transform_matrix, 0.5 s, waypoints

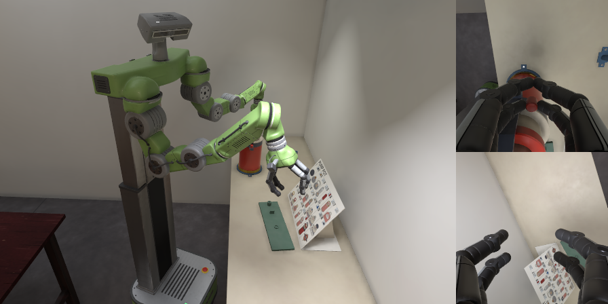R 639 -222 527, 41 -2 -91, -91 7 -41, 64, tips 19 -40 146, 18 40 146, -18 40 146, -18 -40 146. L 236 761 277, 0 0 -100, 95 30 0, 0, tips 18 8 146, 18 -5 146, -18 -15 146, -18 15 146. Base. Camera 723 -1005 1086, -32 81 -49, 93 37 2
right matrix: -0.067 -0.912 0.405 0.639 -0.998 0.067 -0.016 -0.222 -0.012 -0.405 -0.914 0.527; gripper: 0.064; thumb: 0.019 -0.040 0.146; index: 0.018 0.040 0.146; middle: -0.018 0.040 0.146; ring: -0.018 -0.040 0.146
left matrix: -0.300 0.954 0.001 0.236 0.954 0.300 -0.003 0.761 -0.003 0.000 -1.000 0.277; gripper: 0.000; thumb: 0.018 0.008 0.146; index: 0.018 -0.005 0.146; middle: -0.018 -0.015 0.146; ring: -0.018 0.015 0.146
base: 0.000 0.000 0.000

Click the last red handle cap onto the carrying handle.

right matrix: -0.068 -0.912 0.405 0.639 -0.998 0.067 -0.015 -0.222 -0.014 -0.405 -0.914 0.527; ring: -0.018 -0.041 0.146
left matrix: -0.334 0.942 -0.006 0.205 0.942 0.334 -0.002 0.751 0.000 -0.006 -1.000 0.262; thumb: 0.018 0.005 0.145; index: 0.018 -0.001 0.145; middle: -0.018 -0.010 0.145; ring: -0.018 0.011 0.144
